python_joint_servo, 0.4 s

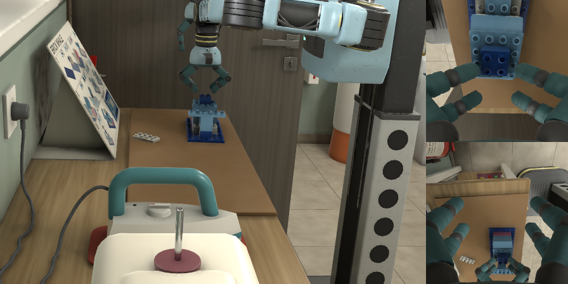R joints 114 73 -102 122 -78 96 52, 392 -282 196, 0 0 -100, -100 5 0, 76, tips 19 -46 131, 19 46 131, -19 46 131, -19 -45 131. L joints 96 5 -99 93 -83 81 86, 389 -69 104, -1 0 -100, 100 -1 -1, 34, tips 19 25 110, 19 -25 110, -19 -25 109, -19 25 109. Torso joints 656. Base. Camera 583 1559 506, -13 -94 -31, -99 12 6
right.servo_j([1.995, 1.272, -1.785, 2.130, -1.368, 1.669, 0.902])
right.gripper.move(0.076)
right.move_thumb(0.019, -0.046, 0.131)
right.move_index(0.019, 0.046, 0.131)
right.move_middle(-0.019, 0.046, 0.131)
right.move_ring(-0.019, -0.045, 0.131)
left.servo_j([1.682, 0.083, -1.736, 1.617, -1.456, 1.410, 1.508])
left.gripper.move(0.034)
left.move_thumb(0.019, 0.025, 0.110)
left.move_index(0.019, -0.025, 0.110)
left.move_middle(-0.019, -0.025, 0.109)
left.move_ring(-0.019, 0.025, 0.109)
torso.move(0.656)
base.move(0.000, 0.000, 0.000)

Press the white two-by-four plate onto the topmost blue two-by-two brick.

right.servo_j([1.994, 1.271, -1.785, 2.129, -1.368, 1.669, 0.902])
right.move_thumb(0.019, -0.047, 0.131)
right.move_index(0.019, 0.047, 0.131)
left.servo_j([1.694, 0.234, -1.753, 1.504, -1.442, 1.423, 1.688])
left.move_thumb(0.019, 0.026, 0.110)
left.move_index(0.019, -0.026, 0.110)
